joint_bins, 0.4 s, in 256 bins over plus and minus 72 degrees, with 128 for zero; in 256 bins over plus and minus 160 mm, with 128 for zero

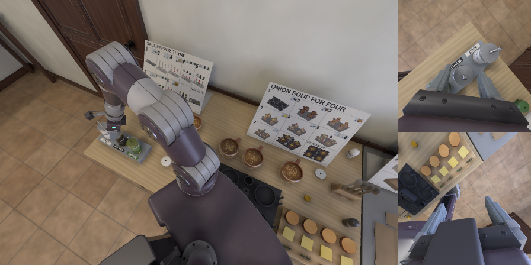R joints 38 -12 15 132 -1 44 -38, 238 -331 1174, 0 -1 -100, 0 -100 1, 94. L joints 104 30 32 89 -59 23 -72, -120 613 1007, -38 17 -91, 38 92 1, 62. Torso joints 831. Base. Head 55 60. Camera -23 57 1690, 29 41 -87, 82 -57 0

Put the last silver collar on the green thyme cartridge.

128 128 128 128 128 128 128 255 123 109 119 152 144 129 107 190 128 128 128 128 128 128
